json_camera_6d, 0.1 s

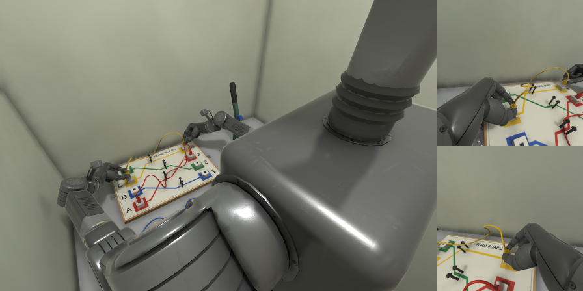R -163 -22 988, -63 77 10, -53 -52 67, 1, tips 17 36 125, 16 58 126, 7 45 63, -10 43 56, -22 42 51. L -373 115 818, 58 24 78, 56 59 -59, 1, tips 15 -36 124, 16 -59 125, 7 -45 63, -11 -43 56, -22 -42 51. Base. Camera 674, 1 -78 -63
{"right": {"position": [-0.163, -0.022, 0.988], "rotation": [-0.570, -0.363, -0.737, -0.531, -0.522, 0.668], "gripper": 0.001, "thumb": [0.017, 0.036, 0.125], "index": [0.016, 0.058, 0.126], "middle": [0.007, 0.045, 0.063], "ring": [-0.010, 0.043, 0.056], "little": [-0.022, 0.042, 0.051]}, "left": {"position": [-0.373, 0.115, 0.818], "rotation": [0.601, -0.774, -0.202, 0.555, 0.585, -0.591], "gripper": 0.001, "thumb": [0.015, -0.036, 0.124], "index": [0.016, -0.059, 0.125], "middle": [0.007, -0.045, 0.063], "ring": [-0.011, -0.043, 0.056], "little": [-0.022, -0.042, 0.051]}, "base": [0.000, 0.000, 0.000]}

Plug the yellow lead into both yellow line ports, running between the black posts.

{"right": {"position": [-0.164, -0.019, 0.991], "rotation": [-0.572, -0.358, -0.738, -0.531, -0.525, 0.665], "gripper": 0.000, "thumb": [0.018, 0.049, 0.120], "index": [0.018, 0.046, 0.122], "middle": [0.007, 0.045, 0.063], "ring": [-0.010, 0.043, 0.056], "little": [-0.022, 0.042, 0.051]}, "left": {"position": [-0.373, 0.118, 0.821], "rotation": [0.603, -0.772, -0.199, 0.555, 0.586, -0.591], "gripper": 0.000, "thumb": [0.017, -0.047, 0.120], "index": [0.018, -0.046, 0.121], "middle": [0.007, -0.045, 0.063], "ring": [-0.011, -0.043, 0.055], "little": [-0.022, -0.042, 0.051]}, "base": [0.000, 0.000, 0.000]}
